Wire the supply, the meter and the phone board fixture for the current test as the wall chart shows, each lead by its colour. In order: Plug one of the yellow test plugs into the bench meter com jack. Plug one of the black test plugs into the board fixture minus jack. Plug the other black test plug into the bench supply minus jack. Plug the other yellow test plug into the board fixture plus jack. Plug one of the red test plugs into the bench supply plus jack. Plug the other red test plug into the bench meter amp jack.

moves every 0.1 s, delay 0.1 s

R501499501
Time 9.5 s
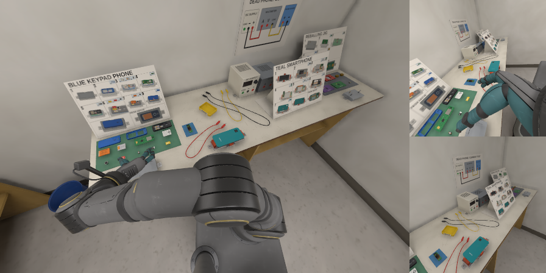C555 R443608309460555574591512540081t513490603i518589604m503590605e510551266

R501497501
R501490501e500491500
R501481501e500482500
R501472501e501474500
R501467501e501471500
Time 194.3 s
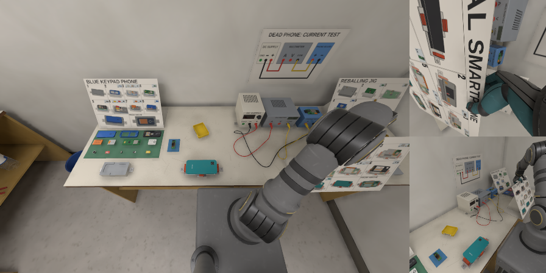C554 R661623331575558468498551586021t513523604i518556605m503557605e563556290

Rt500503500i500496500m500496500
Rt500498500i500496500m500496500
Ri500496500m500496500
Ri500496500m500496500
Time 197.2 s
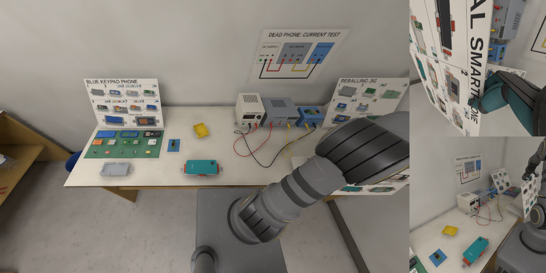C554 R662613313575558468498550586000t514529604i518541605m504539603e559551279

hold
hold
hold
R500498500
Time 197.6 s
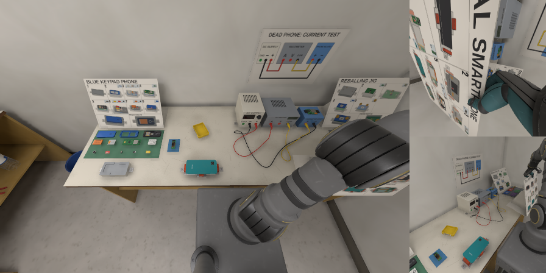C554 R663607311575558468498550586000t514529604i518540605m504539603e559550277

hold
hold
R497499503t499516495i498486494m500498499
R494499507
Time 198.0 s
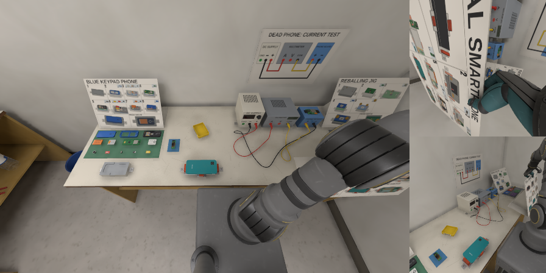C554 R663607311575558468498550586000t514529604i518540605m504539603e558550277

R489499513
R484499519
R479499525
R474499531
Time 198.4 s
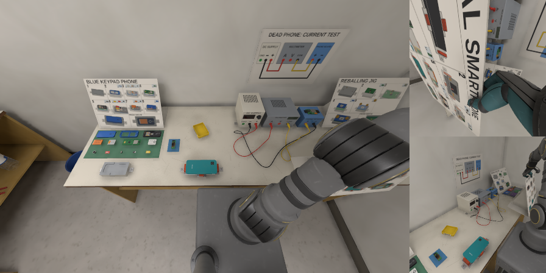C554 R660607314575558468498551586000t514529605i518540605m504539604e557550278

R469500535
R467500538
R465500540
R464499542
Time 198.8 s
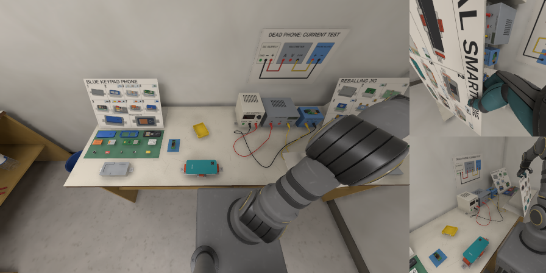C554 R652607324575558468498551586000t513529605i518539605m504540604e553549279

R463499542
R464499542
R465499540t500517493i498488494
R468499537
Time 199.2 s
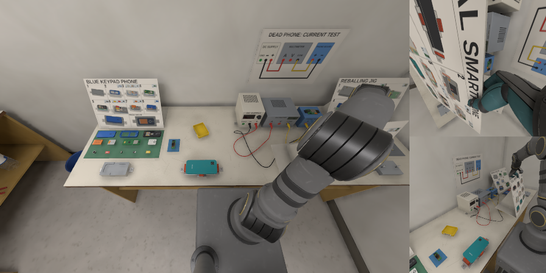C554 R641607337575558468498550586000t513529605i518539605m504540604e550549281

R472499533500501500500
R476499528e493502512
R482499521e494502511
R487499515
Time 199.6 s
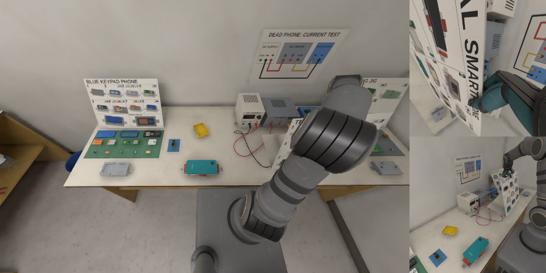C554 R632607347575558468498550586000t514529604i517540605m504540604e548549284

R492499509
hold
hold
hold
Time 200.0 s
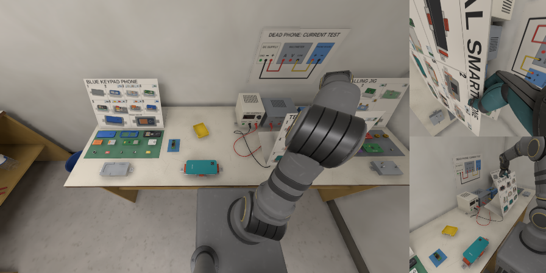C554 R628607351575558467499550586000t514529604i517540605m504540604e547550286

hold
R502499499500502500500
R503500498500504500500
R503504498
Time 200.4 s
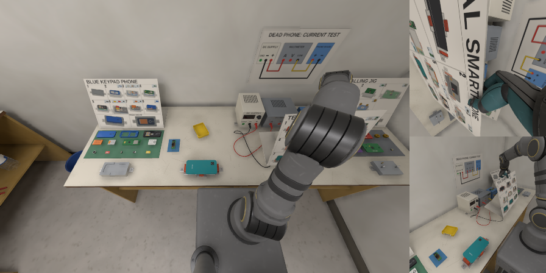C554 R628607351575558467499550586000t514529604i517540605m504540604e547550286

R502508499499503500500
R501511500
R500513500
R500514500t499516494
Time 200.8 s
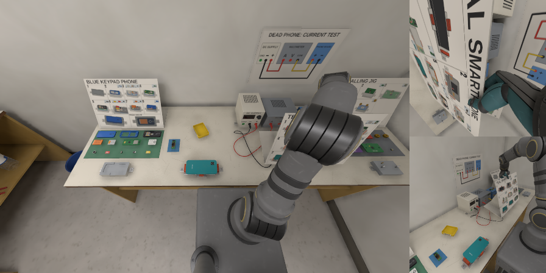C554 R629609351573558464502551586000t514529604i517540605m504540604e547550287

R500514500
R500514500
R500514502
R499514508
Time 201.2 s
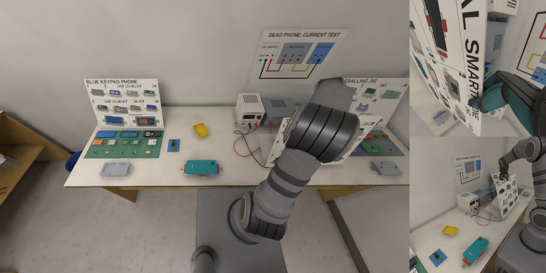C554 R629614351573558464502551586000t513529604i517540605m504540604e547551289

R499513517
R498513525
R498513529
R498514531
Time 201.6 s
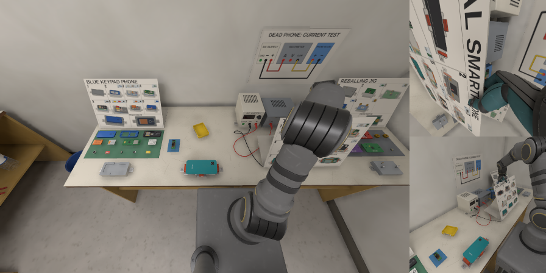C554 R629618355573558464502551586000t513529604i517540605m504540604e548553293

R499515530
R499515527
R499513521
R499511514
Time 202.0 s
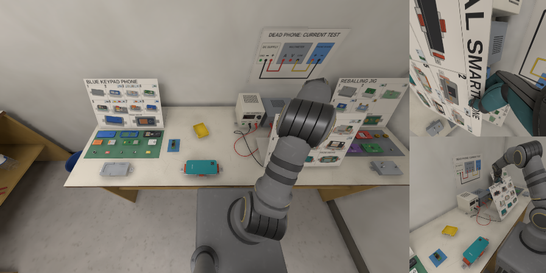C554 R629622364573557464502551586000t511529604i517539604m504540604e550558300

Rt503518493i499492496
hold
Rt506520493i499495498
Rt507521493i498497499m500501500
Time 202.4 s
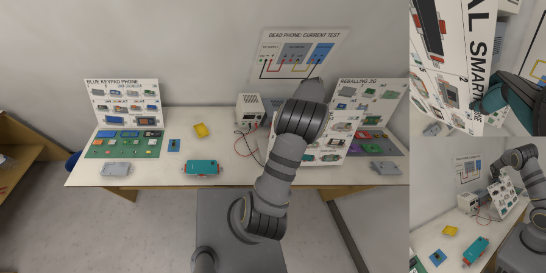C555 R632621370574557466501551586000t508526604i519535603m504538603e555557304

Rt508521493
Rt506516495
R502506500500500501500t502505499i500499499m500499500
Rt500499500i501500500m500499500
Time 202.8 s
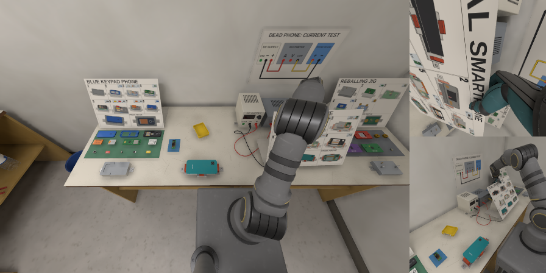C555 R632621370575557466501551586000t508526604i517536603m504539603e555557304

Rt500499500i501502501m500501500
Rt501500500i501504502m500502500
Rt501500499i501505502m500504500
Rt502498499i501508501m500508501
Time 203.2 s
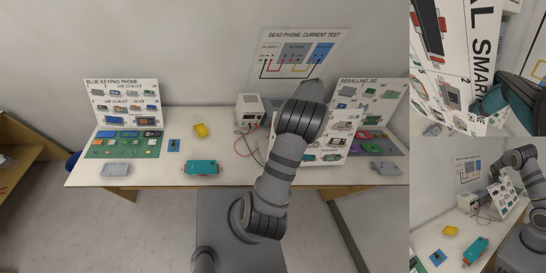C554 R628625367573558464503551586004t507521604i518536603m504539603e550560303

Rt504493499i501519501m500514501
Rt505493500i501519501m500515502
Rt505494500i500515501m500512502
Rt504497500i499507500
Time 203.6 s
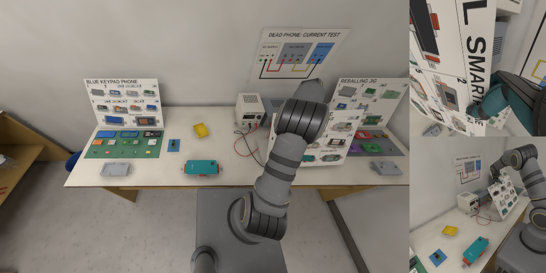C554 R628625367573558464502551586025t511514604i519551605m504552604e550560303

Rt503500500
R500499501t502502500i499501500
R499496503
R497491506t501504500
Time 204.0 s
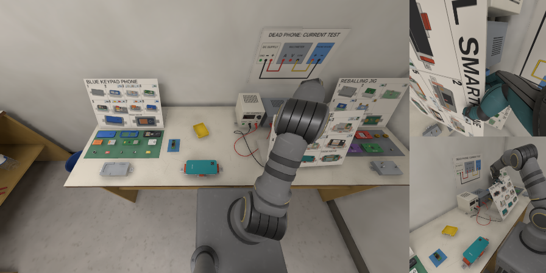C554 R628625367573558464502551586035t514511604i518558605m504558605e550560303

R495484509t500504500
R493478513
R491472516t499504500
R490471518t498503500
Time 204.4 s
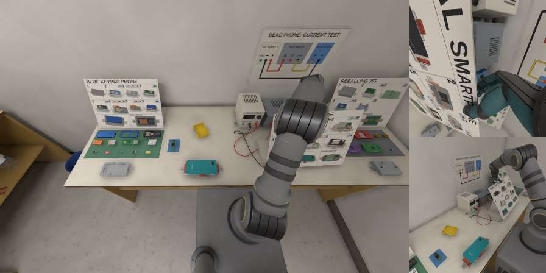C554 R627621369573558464502551586032t515514604i518558605m504558605e550560303

R492477514
hold
hold
Rt500502500
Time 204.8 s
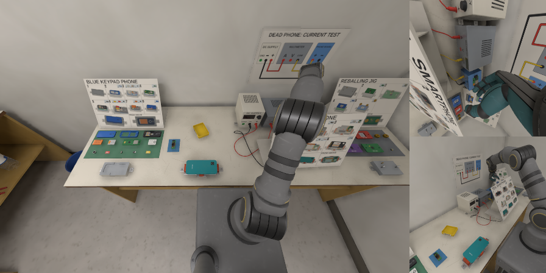C554 R625614374573558464502551586029t513516604i518558605m504558605e550561304

Rt500503500
Rt500503500
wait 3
R501500500
hold
hold
R500494496t499494500i500506500m500507500
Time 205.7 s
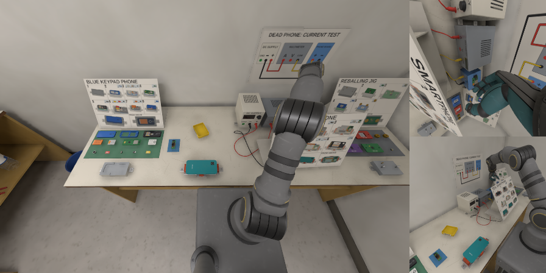C554 R625613374573558464502551586026t513519604i518558605m504558605e550561304

R500486492t499492500i500509500m500509500
R500472483
R500460477
R501454472
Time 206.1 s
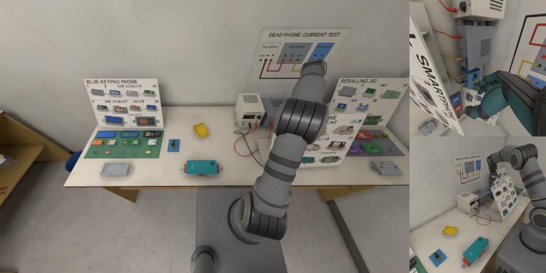C554 R625610372573558464502551586040t512513604i518566605m504566605e549559302

R501453472
R501458474
R500464478
R500473484
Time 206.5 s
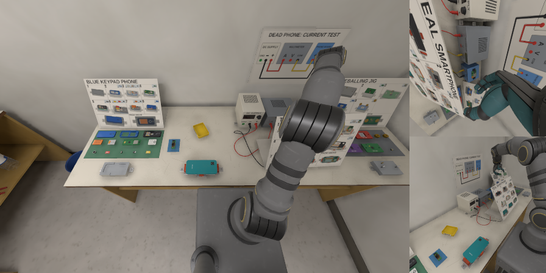C554 R625596363573558464502551586043t512512604i518567605m504567605e548554294

R500481489
R500489494
hold
hold
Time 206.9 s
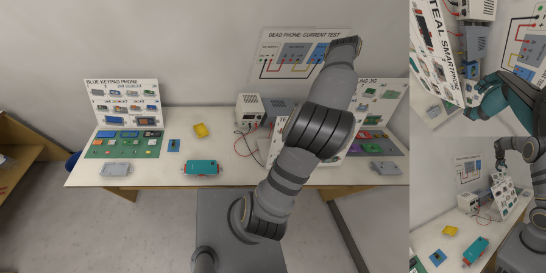C554 R625589359573558464502551586043t512512604i518567605m504567605e547552290

hold
hold
hold
hold
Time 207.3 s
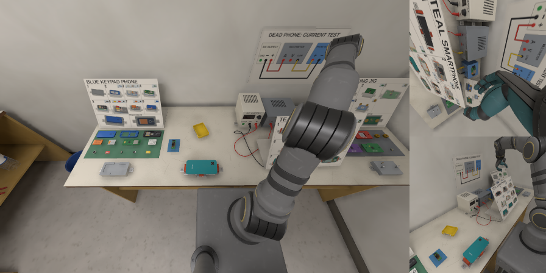C554 R625589359573558464502551586043t512512604i518567605m504567605e547551290

hold
hold
hold
hold
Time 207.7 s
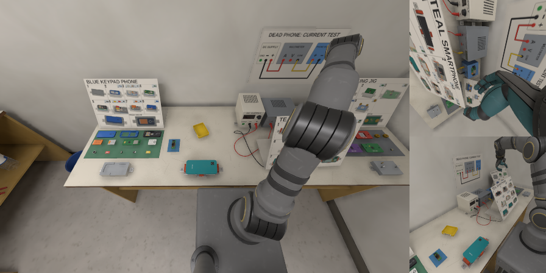C554 R625589359573558464502551586043t512512604i518567605m504567605e547551290

done
